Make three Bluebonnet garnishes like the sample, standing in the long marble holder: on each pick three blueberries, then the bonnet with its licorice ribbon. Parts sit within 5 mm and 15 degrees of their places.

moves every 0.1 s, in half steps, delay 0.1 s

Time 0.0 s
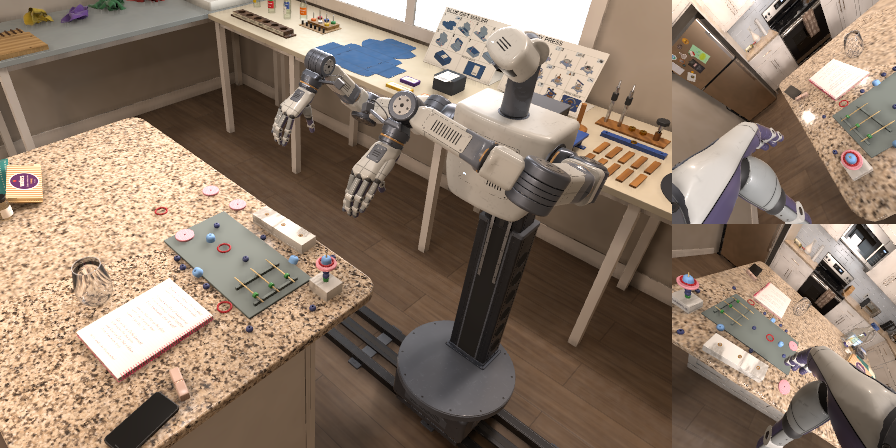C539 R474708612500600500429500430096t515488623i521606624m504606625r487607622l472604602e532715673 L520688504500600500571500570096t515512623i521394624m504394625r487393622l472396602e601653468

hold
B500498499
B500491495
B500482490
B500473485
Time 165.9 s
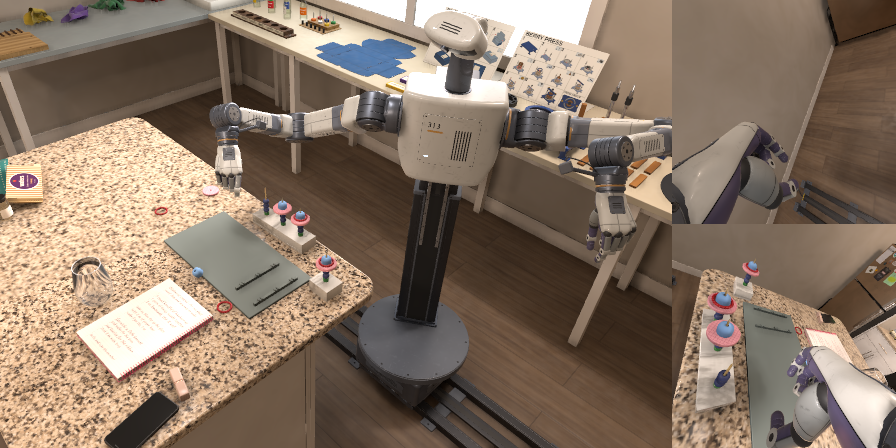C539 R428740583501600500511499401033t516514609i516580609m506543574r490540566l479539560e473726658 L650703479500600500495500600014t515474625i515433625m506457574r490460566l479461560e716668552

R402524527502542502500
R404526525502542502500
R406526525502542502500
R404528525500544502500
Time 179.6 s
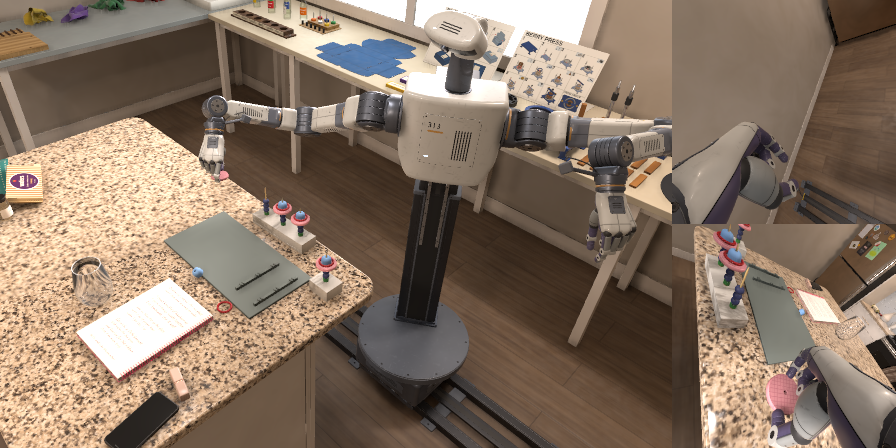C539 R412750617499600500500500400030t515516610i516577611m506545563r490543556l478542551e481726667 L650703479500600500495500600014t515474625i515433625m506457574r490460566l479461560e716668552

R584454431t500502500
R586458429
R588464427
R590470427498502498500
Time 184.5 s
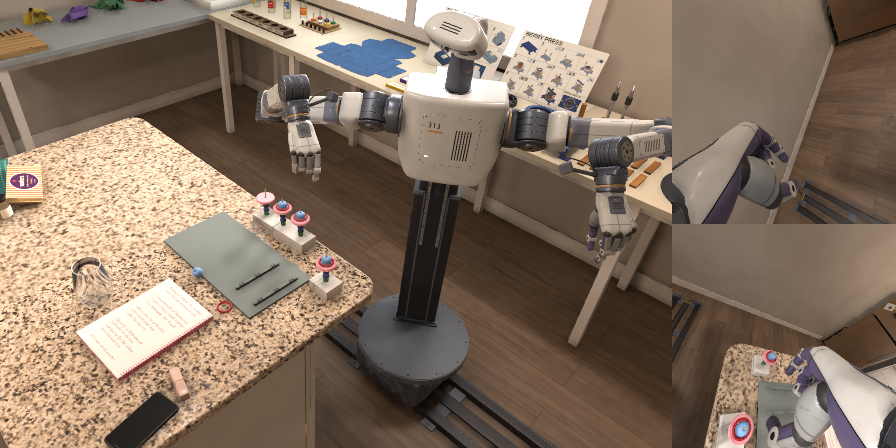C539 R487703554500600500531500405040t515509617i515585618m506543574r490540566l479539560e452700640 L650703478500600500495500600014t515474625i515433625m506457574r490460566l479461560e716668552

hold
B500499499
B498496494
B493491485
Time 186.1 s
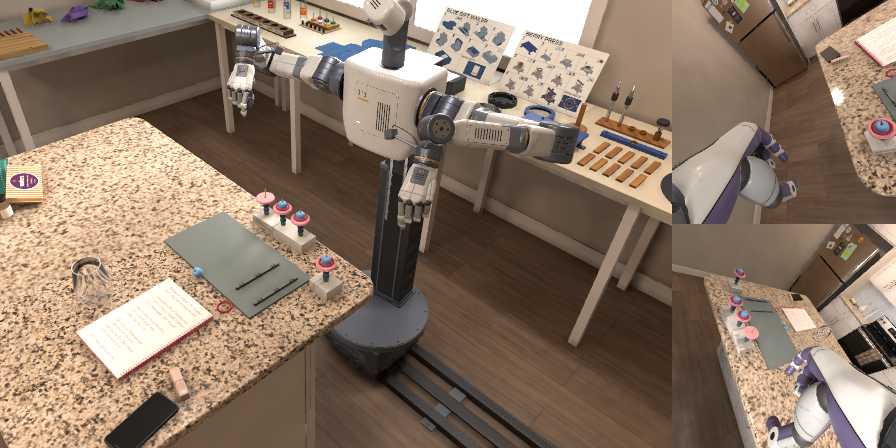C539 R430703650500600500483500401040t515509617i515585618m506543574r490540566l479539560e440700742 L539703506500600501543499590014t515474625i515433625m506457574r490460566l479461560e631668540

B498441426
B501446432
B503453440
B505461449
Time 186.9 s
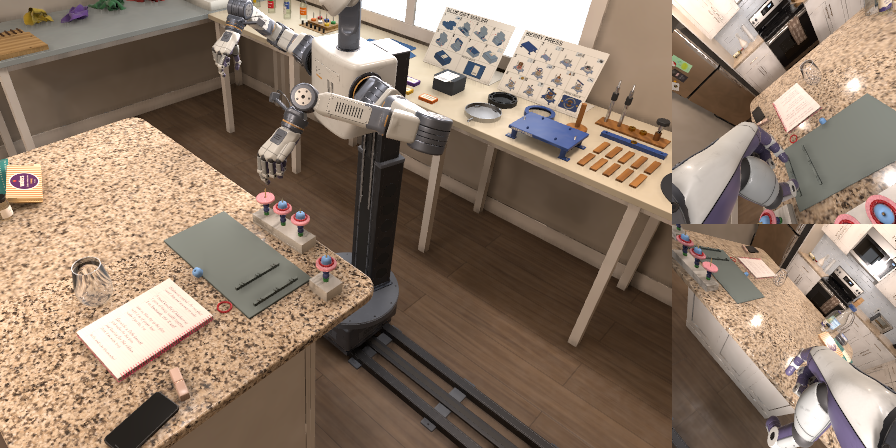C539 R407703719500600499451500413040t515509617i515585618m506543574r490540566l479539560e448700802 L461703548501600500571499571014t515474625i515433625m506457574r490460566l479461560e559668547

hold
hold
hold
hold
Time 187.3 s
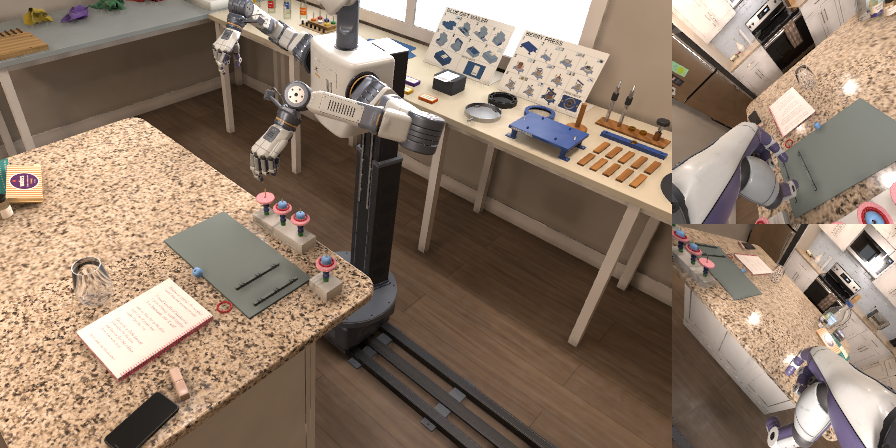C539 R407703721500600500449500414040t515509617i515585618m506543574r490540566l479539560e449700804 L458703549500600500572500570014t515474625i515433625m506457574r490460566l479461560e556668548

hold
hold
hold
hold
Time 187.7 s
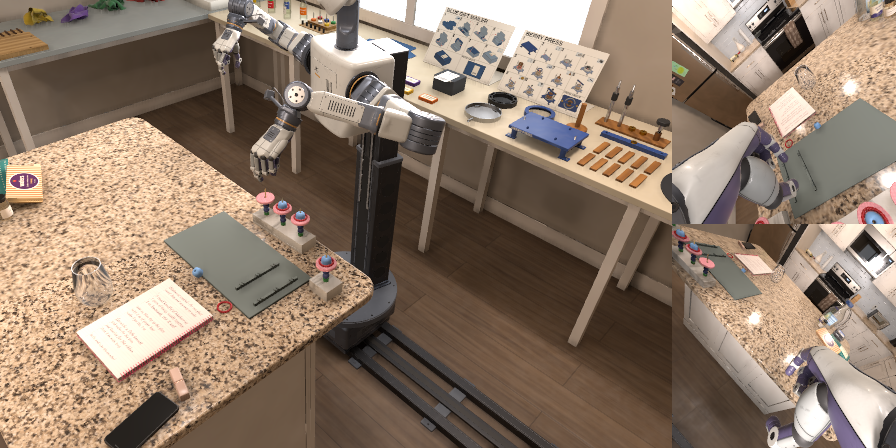C539 R407703722500600500449500414040t515509617i515585618m506543574r490540566l479539560e448700804 L458703550500600500572500569014t515474625i515433625m506457574r490460566l479461560e556668548

hold
hold
hold
Lt500503500i499495501
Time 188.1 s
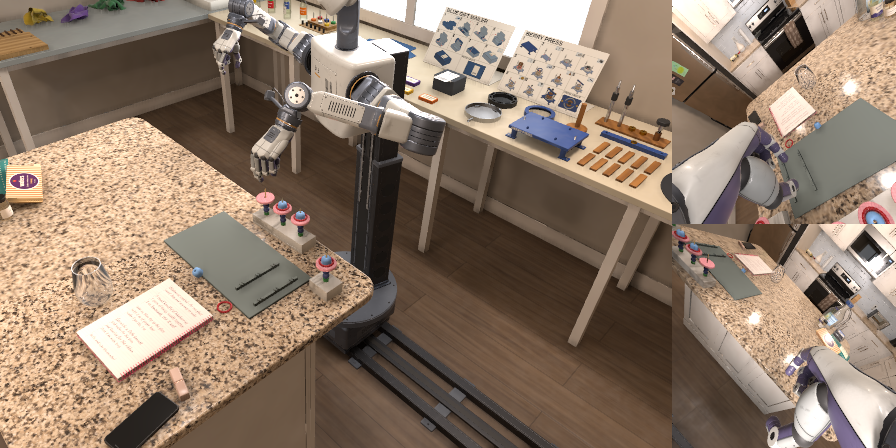C539 R407703722500600500449500414040t515509617i515585618m506543574r490540566l479539560e448700804 L458703549500600500572500569014t515474625i515433625m506457574r490460566l479461560e556668548

Lt500514502i499483502
Lt500527501i500472501
Lt500531498i500472498
Lt500524496i501480496
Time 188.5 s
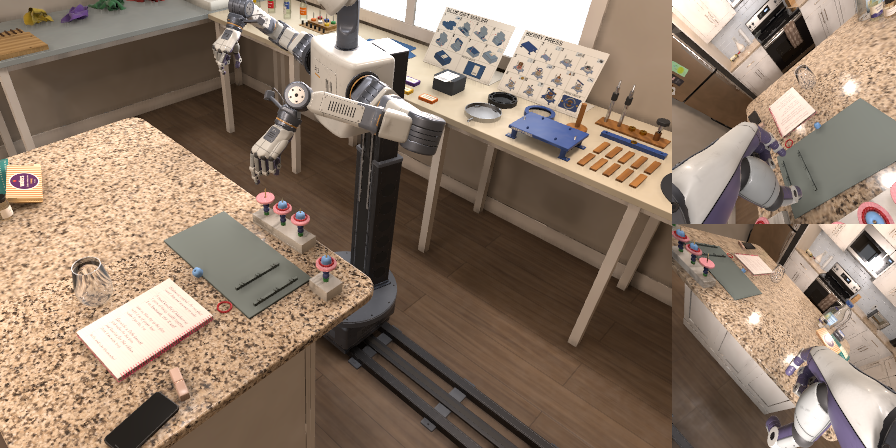C539 R407703722500600500449500414040t515509617i515585618m506543574r490540566l479539560e448700804 L458703549500600500572500569037t515488626i514415627m506456574r490460566l479461560e556668548

Lt500513497
hold
hold
hold
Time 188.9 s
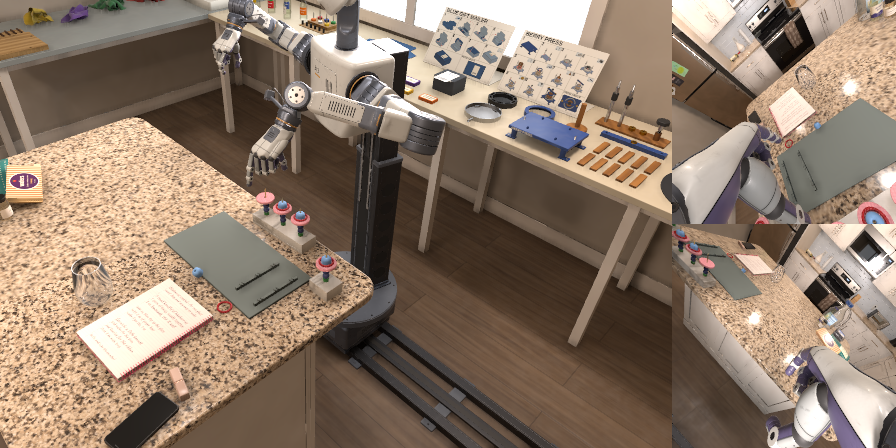C539 R407703722500600500449500414040t515509617i515585618m506543574r490540566l479539560e448700804 L458703549500600500572500569071t515512623i515395623m506456574r490460566l479461560e556668548

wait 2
L484518492502494500500t500490502i500510502
L468538480504486500500t501484500i500519497
L448560468506476498500t500484497i500516495
L436572460506468498500t500488492i500514485
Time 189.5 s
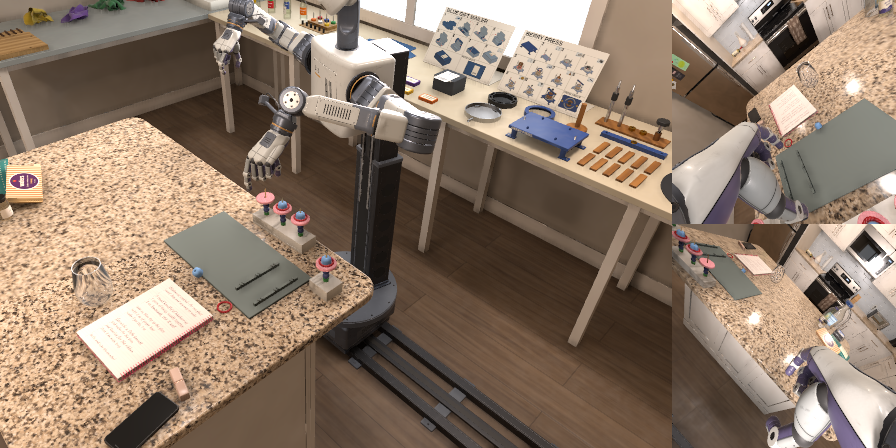C539 R407703722500600500449500414040t515509617i515585618m506543574r490540566l479539560e448700804 L454707547500600502568498573050t515499624i515411623m506456574r490460566l479461560e554667547

L432576460508462498500t501488484i501511486
L438570464508460500500t501489486i501510490
L444566466508460500500t500490491i500503497e414486501
L448562468508460500500t499497497i500503500
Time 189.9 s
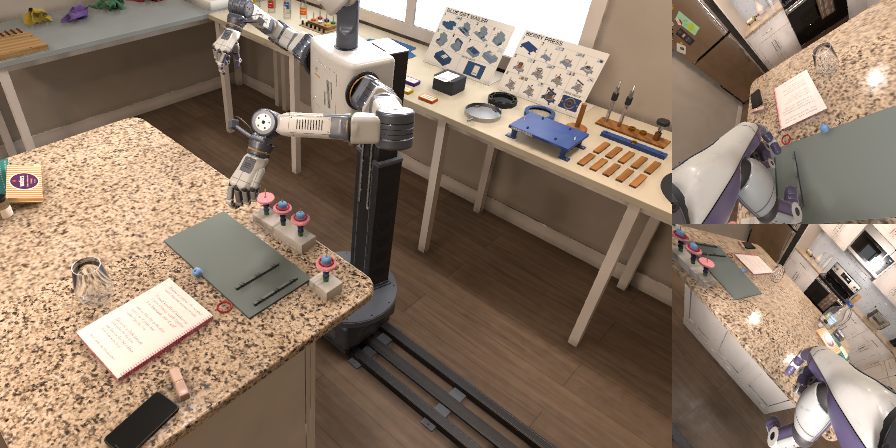C539 R407703722500600500449500414040t515509617i515585618m506543574r490540566l479539560e448699804 L442721540500600508548493588028t516484608i516425608m506456574r490460566l479461560e539664546

L448560468508460498500t500499499i500501500
L448560470508460498500t500498499i500503499m500500498r500500498l500500499
L448560470508460498500t501498500i500501500m501500500r500500499l500501500
L450562472508460500500t500499500i500502499m500500499
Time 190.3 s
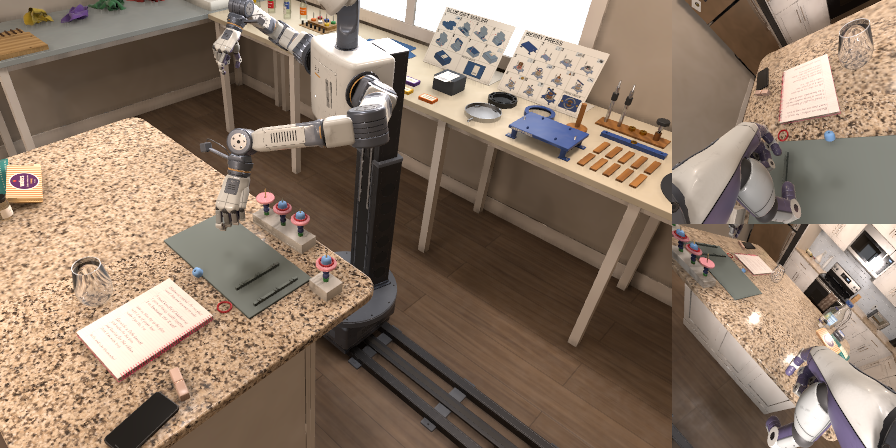C539 R407703722500600500449500414040t515509617i515585618m506543574r490540566l479539560e448699804 L432733534499599514522487597023t516480606i517427607m506456573r490460565l479461559e522664547

L450564472508460500500i500499500m500500501r500500501l500500501
L450566472508460500500i500499500
L446572472508460498500
L444578472508460498500
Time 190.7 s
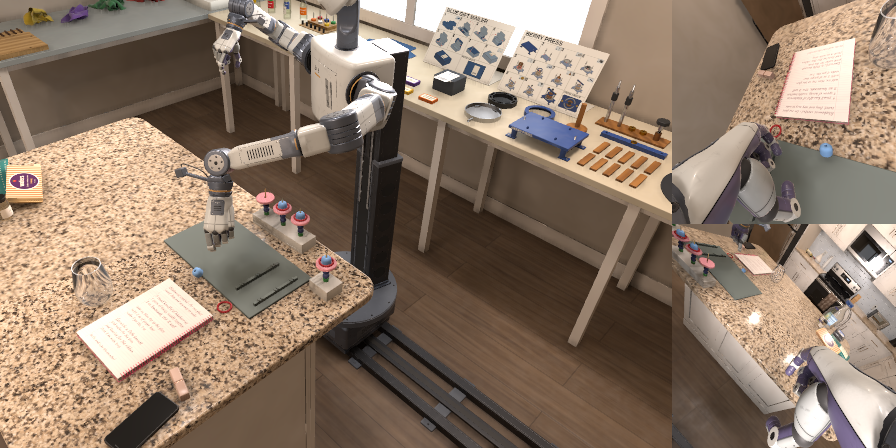C539 R407703722500600500449500414040t515509617i515585618m506543574r490540566l479539560e448699804 L422746528495598519496481598023t516480606i517427607m506456574r490460566l479461560e506669549

L446582478508464498500
L454578482506470500500
L466562490504480500500
L480544496502488502500
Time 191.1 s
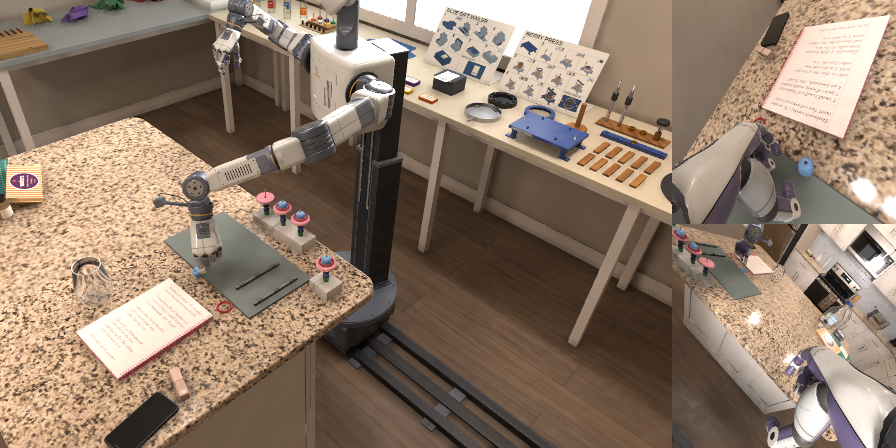C539 R407703722500600500449500414040t515509617i515585618m506543574r490540566l479539560e448699804 L412761524491597523474476593023t516480606i517427607m506456574r490460566l479461560e489681556

L490522500500494502500
L498508500
hold
hold
L494512500504500496500
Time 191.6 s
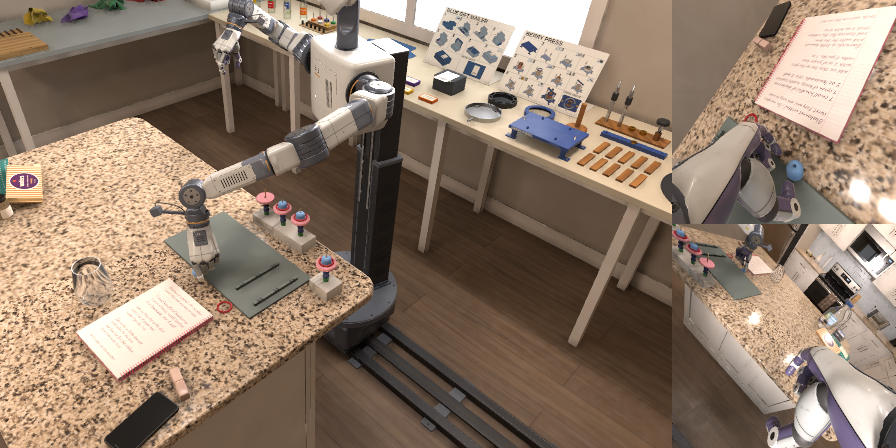C539 R407703722500600500449500414040t515509617i515585618m506543574r490540566l479539560e448700804 L410765524490597523470475592023t516480606i517427607m506456574r490460566l479461560e484686559

L488526502508500492500
L488534506
L494530506t501495500i500505500
L500518504
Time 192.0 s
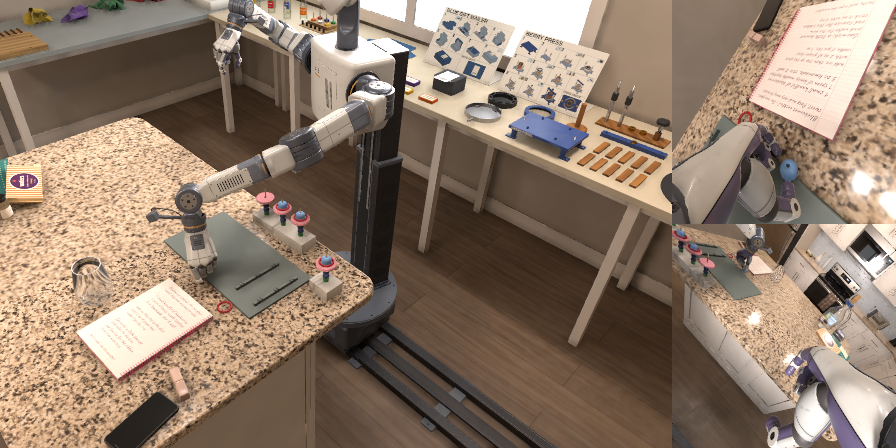C539 R407703722500600500449500414040t515509617i515585618m506543574r490540566l479539560e449700804 L409769524493596527469473591023t516480606i517427607m506456574r490460566l479461560e479691563

L500508502i501505500
Li501505500
Lt500499500i500505500
Lt500498500i500505500
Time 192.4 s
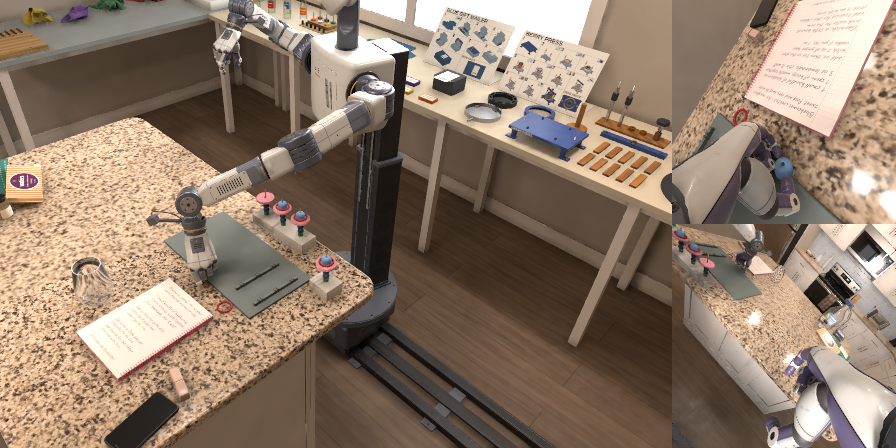C539 R407703722500600500449500414040t515509617i515585618m506543574r490540566l479539560e448700804 L409771525493596526469473591015t517475606i518433607m506456574r490460566l479461560e479692564

Li500500501
L502500500t500499499i500501499m500500499r500500499l500500499
Lt500499499i500502498m500500497r500500497l500500497
Lt501498499i501504498
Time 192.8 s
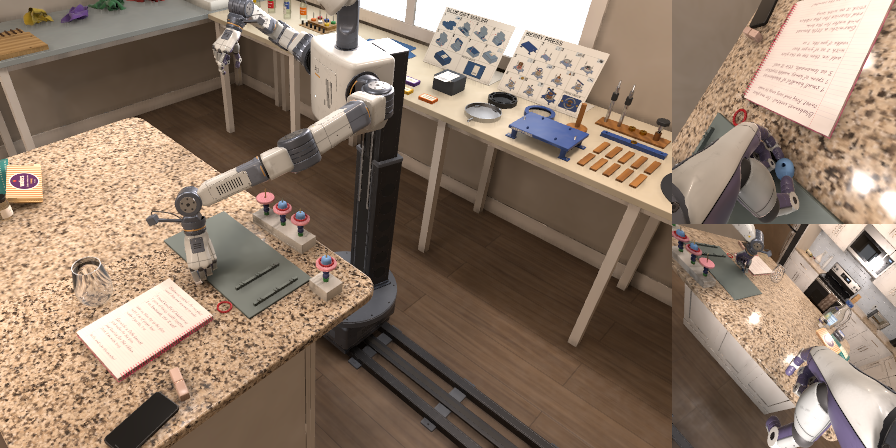C539 R407703722500600500449500414040t515509617i515585618m506543574r490540566l479539560e448700804 L408771525493596526469473591013t517474606i518435608m506456574r490460566l479461560e479692564

L498488498m500500497r500500497l501500497
L494466496498498500500m500500497r500500497
L500442504496498502500t499498499m500500497l501499498
L514424524492496506500m500500497r500499498l500499498
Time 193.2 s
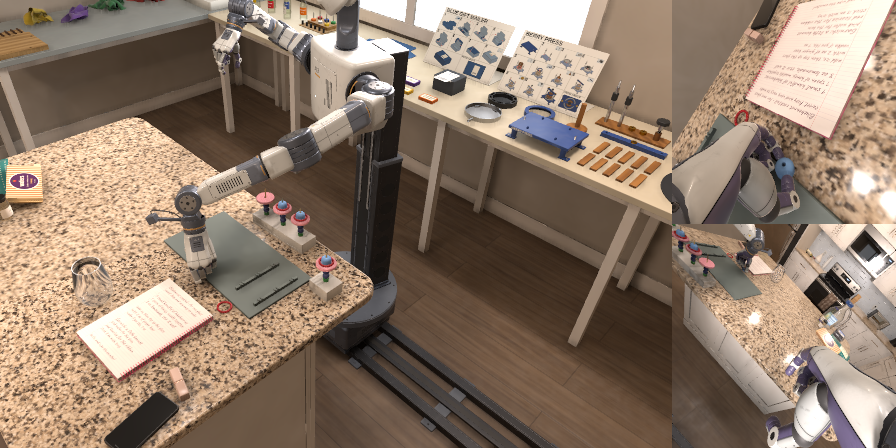C539 R407703722500600500449500414040t515509617i515585618m506543574r490540566l479539560e448700804 L408769525493596526469473591012t518473606i518436607m506456570r490460562l479461556e479691563

L532418546488494510500e566414452
L548422566486492512500e574410456
L557434580484490514500i500504499m500500499r499499499
L565442590482488516500
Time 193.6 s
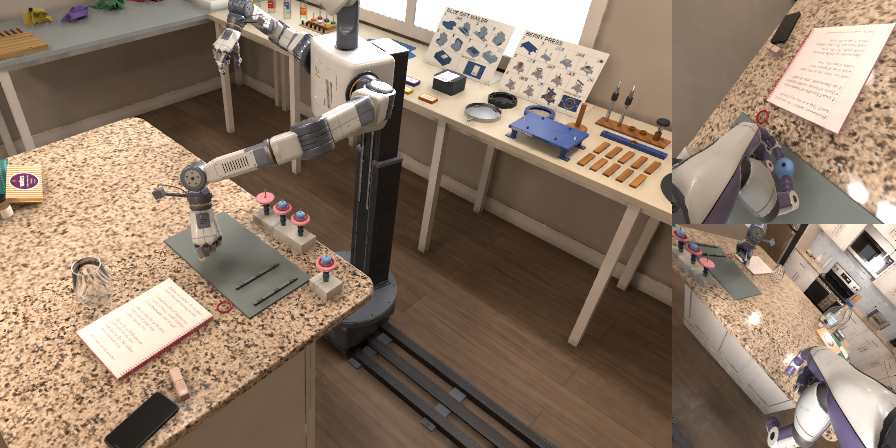C539 R407703722500600500449500414040t515509617i515585618m506543574r490540566l479539560e449700804 L413754532487597518467478592011t517473606i518436607m506456567r490459560l479460554e490676556

L567450596480488516500
L569456598478488516500
L569462598478486516500
L571466600480486518500
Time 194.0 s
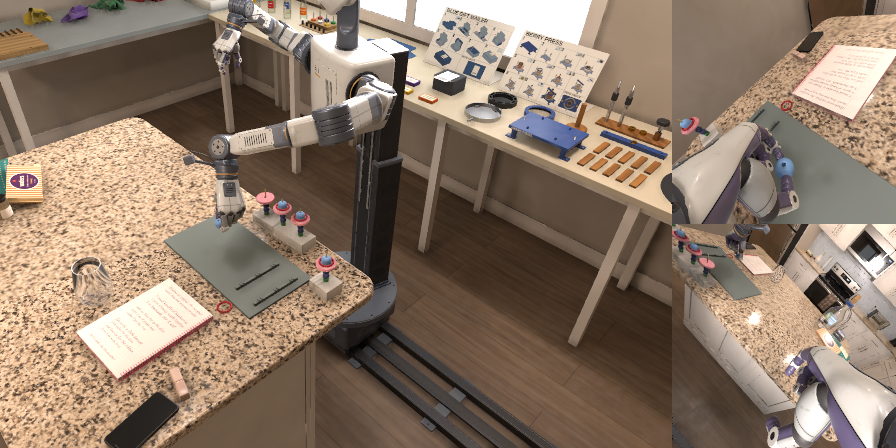C539 R407703722500600500449500414040t515509617i515585618m506543574r490540566l479539560e449699804 L425744549475597503462487592011t517473606i518436608m506456566r490458560l479460554e502665552

L571468600480488516500e502468510
L573472602480488516500
L571478598482490514500
L565484592486490512500
